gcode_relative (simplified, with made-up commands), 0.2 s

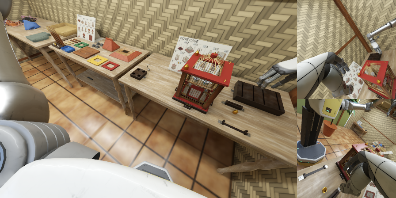R 655 -427 251, 1 1 -100, -22 98 1, 39, tips 14 23 134, 26 78 135, 6 78 136, -11 43 71. L 634 148 581, 22 -26 -94, -60 72 -34, 42, tips 14 -22 134, 25 -80 135, 7 -80 135, -11 -80 131. Base. Camera 129 23 584, 61 20 -77, 31 -95 0

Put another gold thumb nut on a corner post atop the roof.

T1 G91 G1 X0.2 Y-3.1 Z-43.0 A0.0 B-0.1 C1.3 S39.5
